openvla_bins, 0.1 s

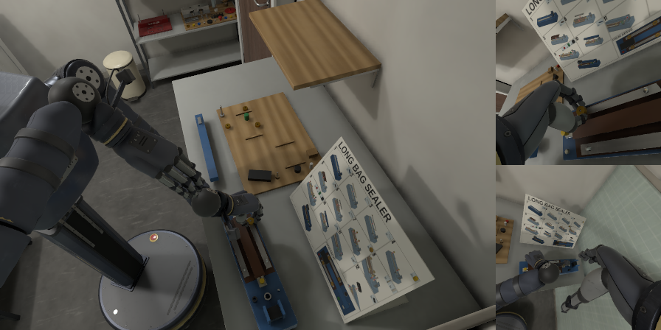R -152 23 613, 8 59 80, 95 20 -24, 96, tips 15 -12 123, 21 106 124, 4 106 125, -13 107 122, -28 104 102. L 7 170 923, 8 59 80, -84 47 -26, 13, tips 16 -33 124, 24 -61 125, 6 -61 125, -9 -41 58, -21 -40 53. Camera 931, -8 -59 -80

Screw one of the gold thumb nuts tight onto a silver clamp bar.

128 128 128 128 128 128 255 128 128 128 128 128 128 128 128 128 128 128 128 128 128 128 128 128 128 129 136 139 0 128 128 128 128 128 128 128 127 128 127 128 127 128 128 128
